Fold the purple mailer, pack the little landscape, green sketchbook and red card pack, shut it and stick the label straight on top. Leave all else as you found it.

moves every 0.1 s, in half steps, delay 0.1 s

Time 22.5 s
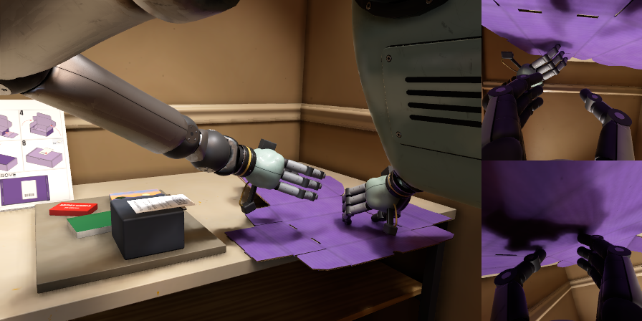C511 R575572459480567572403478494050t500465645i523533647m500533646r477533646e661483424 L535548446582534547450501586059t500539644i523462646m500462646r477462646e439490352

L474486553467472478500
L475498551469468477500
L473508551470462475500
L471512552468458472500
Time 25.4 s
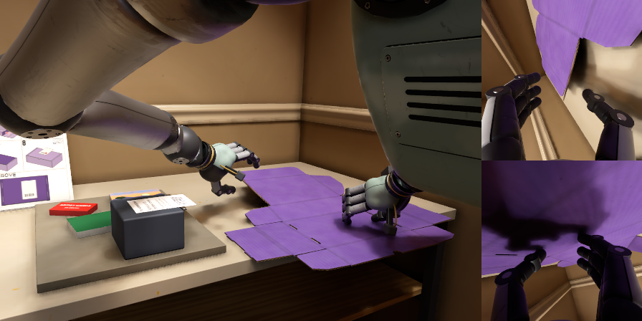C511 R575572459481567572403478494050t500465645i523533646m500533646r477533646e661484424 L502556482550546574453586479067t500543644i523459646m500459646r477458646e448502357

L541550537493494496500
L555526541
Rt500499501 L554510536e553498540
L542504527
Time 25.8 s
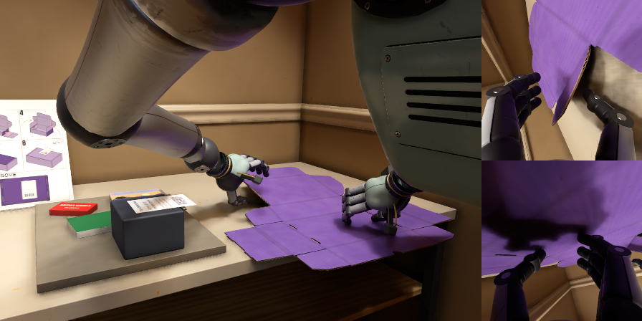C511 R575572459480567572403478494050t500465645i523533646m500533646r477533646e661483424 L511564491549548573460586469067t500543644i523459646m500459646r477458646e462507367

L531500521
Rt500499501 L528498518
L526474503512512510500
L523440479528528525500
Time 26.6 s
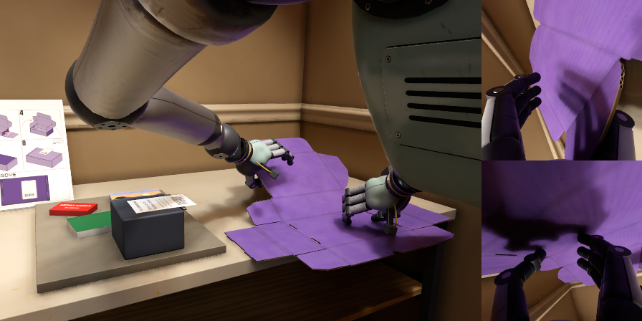C511 R575572459480567572403478494050t500465645i523533647m500533646r477533646e661484424 L524553490556542571440580499068t500544645i523459646m500459646r477458646e460501369

L521472448537536523500e464476481
Rt500499501 L526472431548544528500e458476473
L528478416549548531500t500498500e459480469
L527486414548548530500e465476476
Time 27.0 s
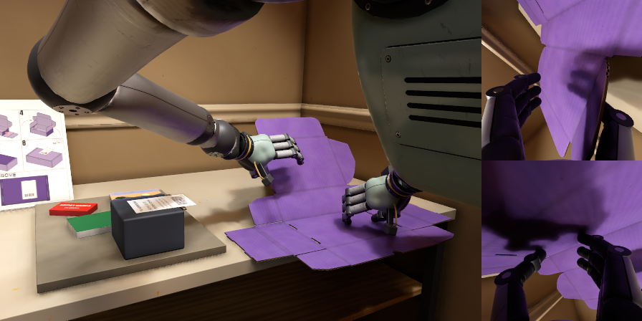C511 R575572459480567572403478494050t500465645i523533647m500533646r477533646e661484424 L528546478567535565431562538069t500545645i523459646m500459646r477458646e452496364

L526496418543546531500t500497500
L524502422537544529500
L524508422538542527500
L524514424538538526500t500496499
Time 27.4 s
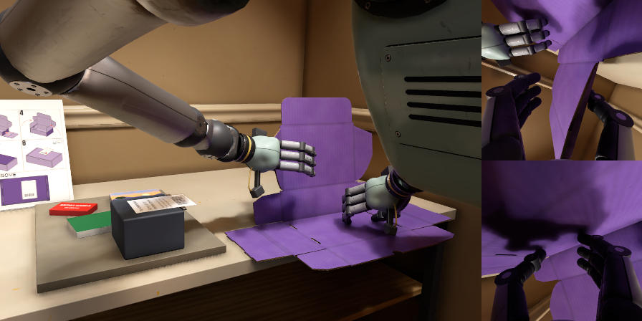C511 R575572459481567572403478494050t500465645i523533647m500533646r477533646e661483424 L534544460580533551441527576069t500545645i523459646m500459646r477458646e445489360

Rt500500501 L520524429541534522500
L522534431544534521500e495490496
L520542437543530518500t500496500
L521548441539524517500
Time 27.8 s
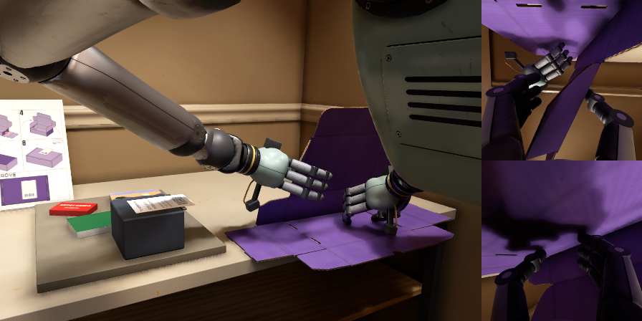C511 R575572459481567572403478494050t500465645i523533647m500533646r477533646e661483424 L539549443586534539462491592068t500544645i523459646m500459646r477458646e442486358

L514538458526516512500
L507518481
Rt500499501 L495486517487494494500
L485456552463478485500
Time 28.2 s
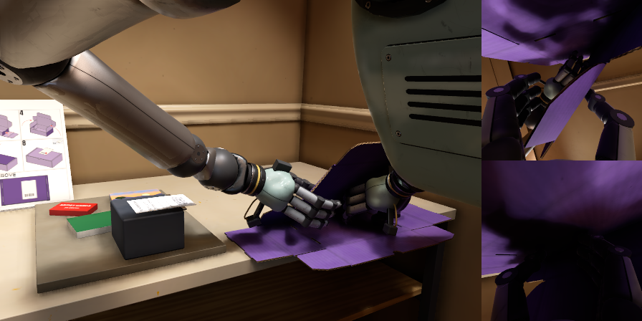C511 R575572459481567572403478494049t500465645i523533647m500533646r477532646e661483424 L542556435587534535475469592070t500546645i523459646m500459646r477458646e442487357

L478448571456470481500t500495499
L479466567458472480500
L482478563462474481500
L483480560465474484500t500499500e513504514
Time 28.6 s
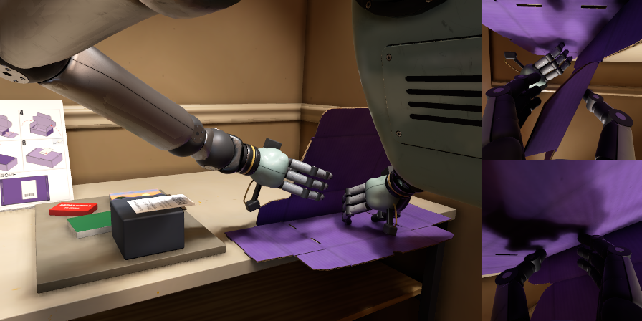C511 R575572459481567572403478494050t500465645i523533647m500533646r477533646e660483424 L538547447585533541456500590065t500541644i523459646m500459646r477458646e443487358

L483486560466470482500e511504512
L481496565465466477500t500501501
L481504567465464476500t500501501
L478506569465462476500t500502501
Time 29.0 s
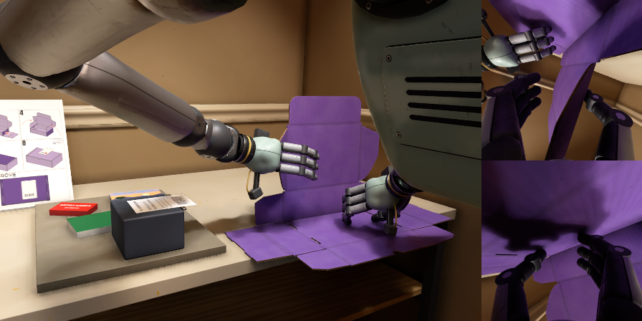C511 R575572459481567572403478494049t500465645i523533647m500533646r477533646e661484424 L534545460580533550440530574065t500541644i523459646m500459646r477458646e446490360

L478506569463462475500t500502500
L481506567463462475500
L465508542473470484500
L440514499488486492500
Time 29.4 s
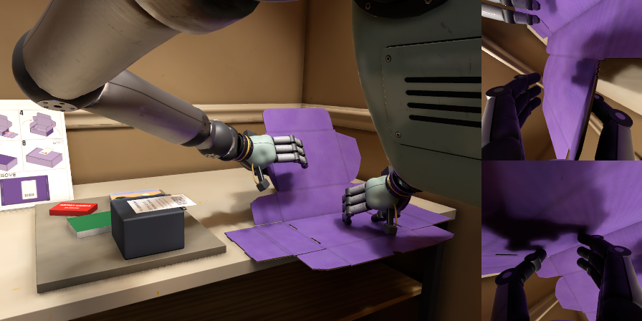C511 R575572459481567572403478494050t500465645i523533647m500533646r477533646e661484424 L529546475570534563432559544067t500543645i523459646m500459646r477458646e451496363

L422514474e461496462
L421516465
Ri500495500 L443512475
L476506491
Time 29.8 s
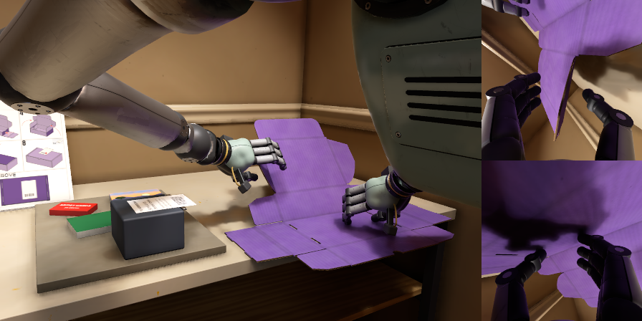C511 R575572459481567572403478494049t500465645i523533647m500533646r477533646e661484424 L514549472567535565432564536067t500543645i523459646m500459646r477458646e444496357

Rt500499500 L498502499
hold
Ri500495501
hold
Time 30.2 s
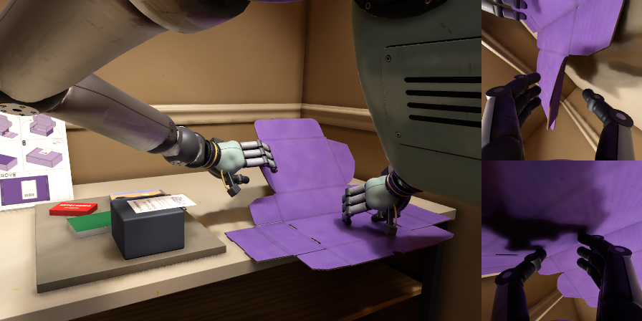C511 R575572459481567572403478494050t500465645i523533646m500533646r477533646e661484424 L511549471567535565432564536067t500543645i523459646m500459646r477458646e443496355

R500528500495498496500 L498502499501502504500t500498500i500502500m500502500r500502500
R499528502485496494500 L491512495504514516500t500494500i500506500m500506500r500506500
R499526504477496491500 L484520491505524526500t500491500i500509500m500509500r500509500
R500526506472494488500 L480524490505530533500t500489500i500511500m500511500r500511500
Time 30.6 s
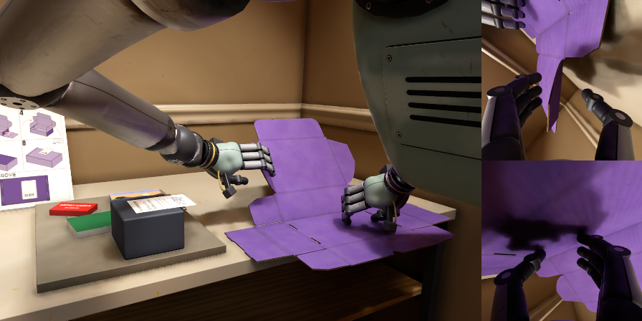C511 R575572459481571568402479494050t500465645i523533646m500533646r477533646e661484424 L510551470569539561430557542062t500541645i523462646m500462646r477461646e443494355

R500526508465494486500t500500501 L481530486507536541500t500488500i500512500m500512500r500512500
R500526508459494484500i500497501 L484532483509542548500t500496499i500502500m500502500r500502500
R502528509459494482500 L488530482508544550500t500485497i500507499m500507499r500508499
R502528509459494482500i500498501 L494528484508546550500t500474491i500513497m500513497r500514497
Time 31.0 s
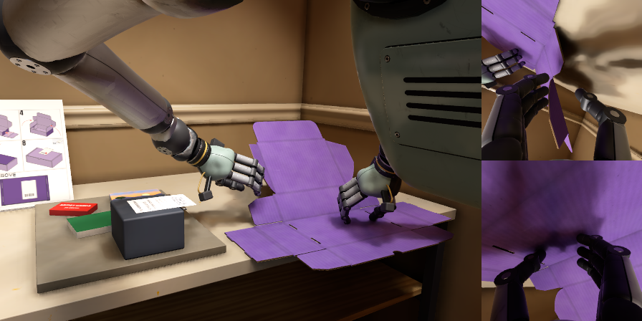C511 R574572461484587547401485494050t500465645i523532646m500533646r477533646e656482427 L506558466568558545431531565042t500531645i523471647m500471647r477471647e446484362

R502528507459494484500 L501528484508546550500t500498500i500504500m500504500r500504500
R503526503465496486500 L509530482505542547500t500497500i500503500m500503500r500502500
R504526499480496490500t500500501i500499501 L527540472494534534500t500511504i500496502m500496502r500495502
L545540461488522521500i500497501m500497501r500497501
